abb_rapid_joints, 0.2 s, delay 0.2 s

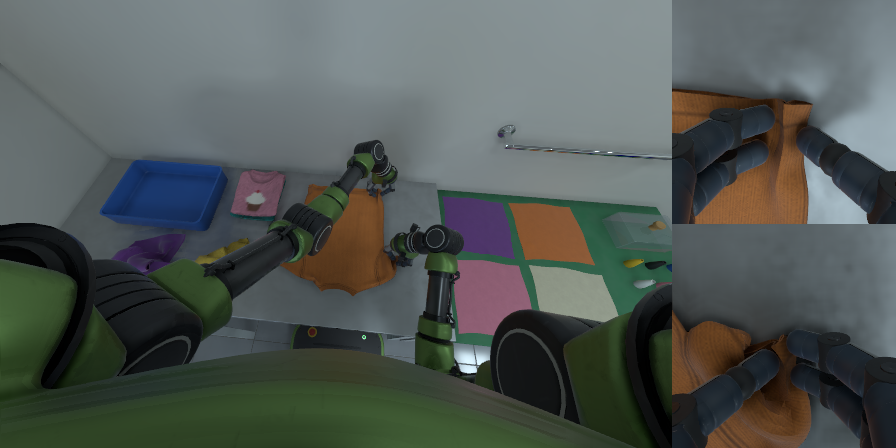R joints 5 -15 123 39 -95 113, 383 -180 18, 0 0 -100, -34 -94 0, 5, tips 0 -12 145, 12 10 147, -12 11 147. L joints -26 43 45 35 -70 107, 658 -117 18, 7 2 -100, -1 -100 -2, 14, tips 0 16 145, 12 -14 146, -12 -16 146. Torso joints 598. Base. Head 5 62. Camera 96 5 784, 47 4 -88, 9 -100 0
T_ROB_R: MoveAbsJ [5.3,-14.6,123.4,38.7,-95.2,112.8], vmax, fine, tool0;
T_ROB_R: g_MoveTo 4.9;
T_ROB_R: Set_thumb [0.0,-11.6,144.9];
T_ROB_R: Set_index [11.5,10.3,147.1];
T_ROB_R: Set_middle [-11.5,10.6,147.1];
T_ROB_L: MoveAbsJ [-25.8,42.9,45.4,35.4,-70.2,106.7], vmax, fine, tool0;
T_ROB_L: g_MoveTo 14.2;
T_ROB_L: Set_thumb [0.0,16.2,145.4];
T_ROB_L: Set_index [11.5,-14.0,146.5];
T_ROB_L: Set_middle [-11.5,-16.2,145.6];
Set_torso [597.6];
Set_base [0.0,0.0,0.0];
Set_head [5.1,62.0];

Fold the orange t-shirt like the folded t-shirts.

T_ROB_R: MoveAbsJ [4.4,-14.5,123.0,38.3,-94.7,113.3], vmax, fine, tool0;
T_ROB_R: g_MoveTo 0.4;
T_ROB_R: Set_thumb [0.0,-8.3,145.2];
T_ROB_R: Set_index [11.5,0.7,146.6];
T_ROB_R: Set_middle [-11.5,1.5,146.5];
T_ROB_L: MoveAbsJ [-25.2,42.1,46.6,35.6,-70.8,106.4], vmax, fine, tool0;
T_ROB_L: g_MoveTo 0.6;
T_ROB_L: Set_thumb [0.0,8.3,145.5];
T_ROB_L: Set_index [11.5,-6.3,146.6];
T_ROB_L: Set_middle [-11.5,-10.7,146.9];
Set_base [0.2,0.0,0.0];
